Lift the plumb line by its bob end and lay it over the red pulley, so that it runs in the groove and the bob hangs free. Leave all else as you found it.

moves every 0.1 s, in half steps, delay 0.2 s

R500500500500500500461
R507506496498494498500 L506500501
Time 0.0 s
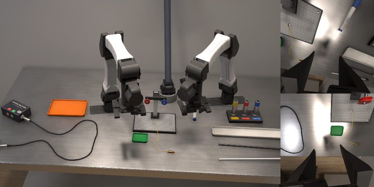C534 R486750568500600502599500513075 L556762588500600501599499512075

R521514491495484497500 L519500502
R548530483493466497500 L541500507
R576546475493444497500 L568496510
R597560466498426498500 L584492508
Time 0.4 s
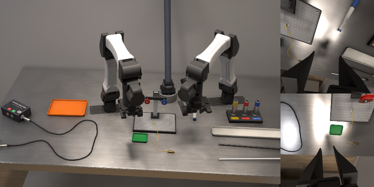C534 R488751566501600500598499519036 L558762588501600502599499512075

R608564462502418502500 L588492509
R613562456503416503500 L574496510
R618560458503416503500 L555498508
R616560460500416502500 L534500505
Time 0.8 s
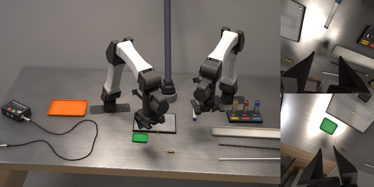C534 R506761560501600500580499561036 L572762590501600502599499513075

R611560463500416502500
R592552471500430502500
R569540479498448502500
R539526489498470502500
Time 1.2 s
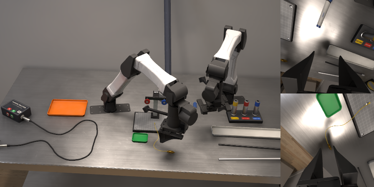C534 R526771553501600500537499593036 L578762591501600502599499512075

R518514496
R508508498501494504500
hold
R502508500
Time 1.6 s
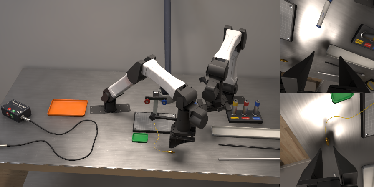C534 R533775551501600500521500598036 L578762591501600503599499512075

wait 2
R500514502
R498524502500500502500
R495540505
R493552508502502502500
R497550505500502502500
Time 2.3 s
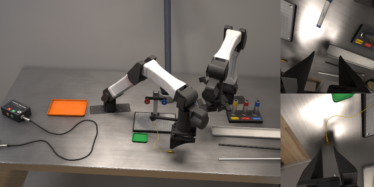C534 R533776550501600499521501598036 L578762591501600503599499512075

R500540502
R500534500
R498530502
R497524503
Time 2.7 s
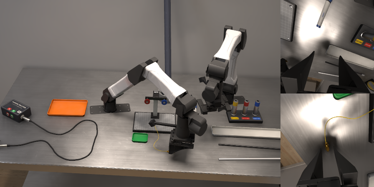C534 R533784551500600500522500598036 L578762591501600503599499512075

hold
R497516503502502502464
hold
hold
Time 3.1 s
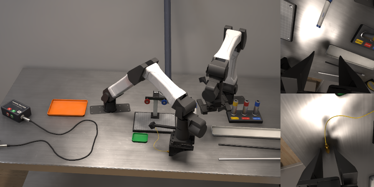C534 R533786551501600499522501598036 L578762591501600503599499512075

R497516505
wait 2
R497496503
R497474505502508502500
R495442513507528494500
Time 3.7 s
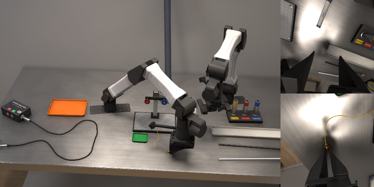C534 R533786550501600499522500598011 L578762591501600503599499512075

R493416522509554486500
R487400532512576479500
R482396537513588477500
R477398546518592478500
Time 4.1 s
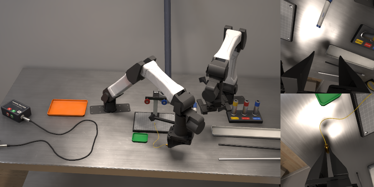C534 R531778555504600506544493590011 L578762591501600503599499512075

R469406556522592481500
R467414563527592484500
R465420565530592485500
R465422565531594483500
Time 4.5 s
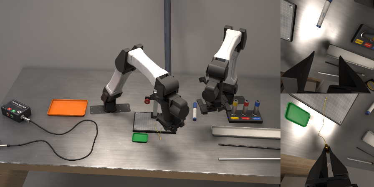C534 R527760563522597509584476549011 L578762591501600503599499512075

R463422565531594483500
R465426563529592483500
R465432565531592483500
R465438565533592480500
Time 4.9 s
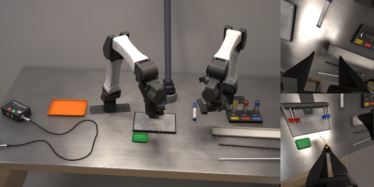C534 R521747574537592509592464487011 L578762591501600503599499512075

R465444563533590480500
R463452564531586481500
R464464561529578481500
R472478547523558483500
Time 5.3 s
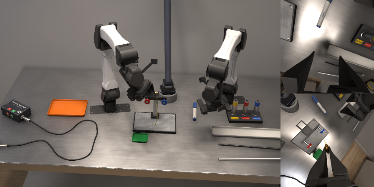C534 R514735585550586500563463432011 L578762591501600503599499512075

R482490531515538486500
R491498516
hold
hold
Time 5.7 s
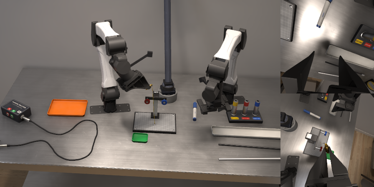C534 R509732592556582491533468411011 L578762591501600503599499512075

hold
R497500503500504498500
R490502500498506498500
R480500500494510499500
R469500499492514500500
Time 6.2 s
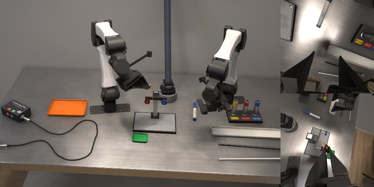C534 R508732593556582490531468411011 L578762591501600503599499512075

R459502501492514502500
R449510503491510504500
R433528505490508508500
R422550509492506512500
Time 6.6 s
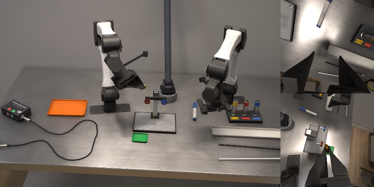C534 R502732593554582482524464410011 L578762591501600503599499512075

R428576508506502509500
R444594506521498502500
R477606505535492492500
R508608507542486485500
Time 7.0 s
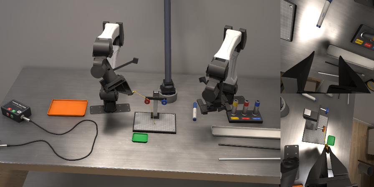C534 R488743593547586479524465410011 L578762591501600503599499512075

R538602504538488479500
R565594506532490477500
R581570507523494474500
R585544506517498476500
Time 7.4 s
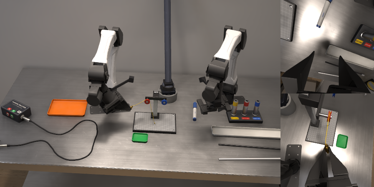C534 R490763593555583503529485405011 L578762591501600503599499512075

R568520503512500481500
R546508506507500486500
R524504505
hold
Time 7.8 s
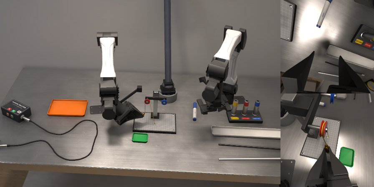C534 R504770593565575511529489405011 L578762591501600503599499512075

hold
hold
R501504506504500499525
hold
hold
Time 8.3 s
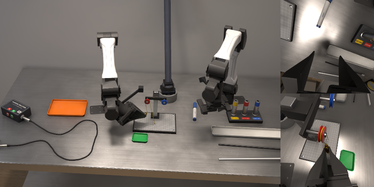C534 R506770593567574511528488405011 L578762591501600503599499512075

hold
R495500503500500500500
R482498500498500502500
R457492491495498503500
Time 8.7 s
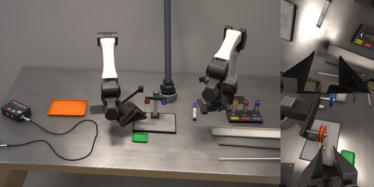C534 R506770593567574511528489405036 L578762591501600503599499512075

R427484475493500506500
R408480465
R400482467500500500500
R411486477505500497500
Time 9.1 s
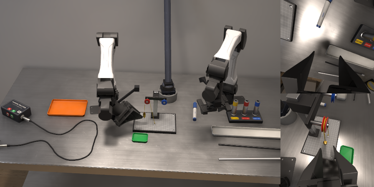C534 R498769592566575510529487405036 L578762591501600503599499512075

R431490485507500496500
R459494491505500497500
R478498495
hold
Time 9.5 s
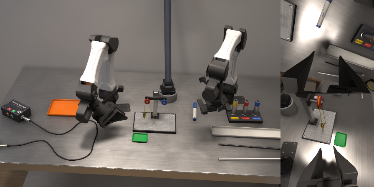C534 R483766587566574511528488405036 L578762591501600503599499512075

hold
hold
hold
hold
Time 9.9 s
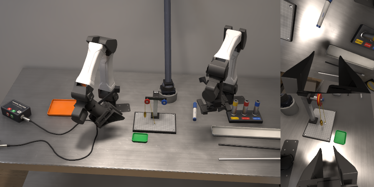C534 R480766586567573511528489405036 L578762591501600503599499512075

hold
hold
hold
hold
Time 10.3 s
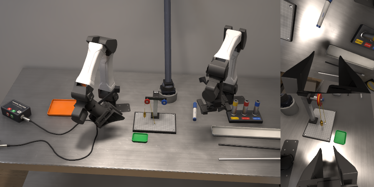C534 R480766586567573511528489405036 L578762591501600503599499512075

hold
hold
hold
hold
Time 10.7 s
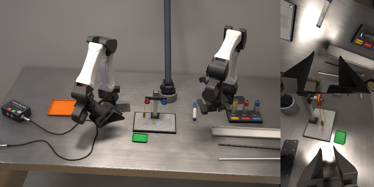C534 R480766586567573511528489405036 L578762591501600503599499512075

hold
hold
hold
hold
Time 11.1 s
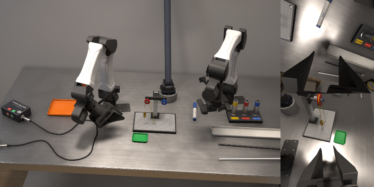C534 R480766586567573511528489405036 L578762591501600503599499512075

hold
hold
hold
hold
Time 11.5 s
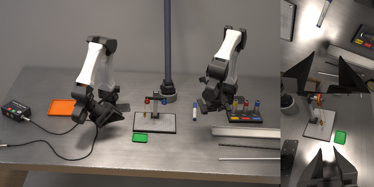C534 R480766586567573511528489405036 L578762591501600503599499512075

hold
hold
hold
hold
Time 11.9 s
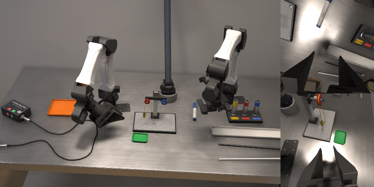C534 R480766586567573511528489405036 L578762591501600503599499512075

hold
hold
hold
hold
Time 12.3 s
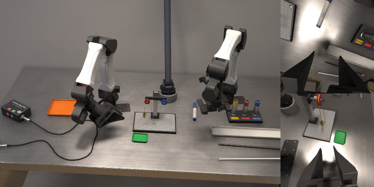C534 R480766586567573511528489405036 L578762591501600503599499512075

hold
hold
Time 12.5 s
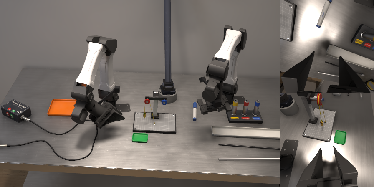C534 R480766586567573511528489405036 L578762591501600503599499512075

hold
hold
hold
hold
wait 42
done
